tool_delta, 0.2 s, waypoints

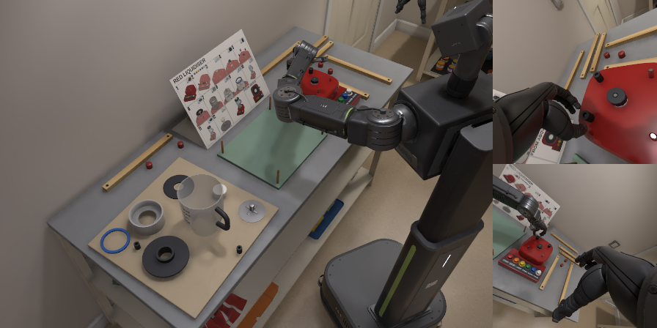R 543 765 1360, 0 100 0, -69 0 72, 81, tips 13 -10 103, 18 89 104, 3 90 105, -11 90 102, -24 88 86. L 191 1068 1437, 0 100 0, 21 0 -98, 26, tips 13 -20 104, 20 -59 105, 5 -58 105, -8 -34 55, -19 -33 48. Base. Camera 2051, -1 74 67, 100 1 0

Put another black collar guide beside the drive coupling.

R500500500t500500500i500500500r500500500 L452525488501500487499t500500500i500500500m500500500r500501501l501500501 B500500500
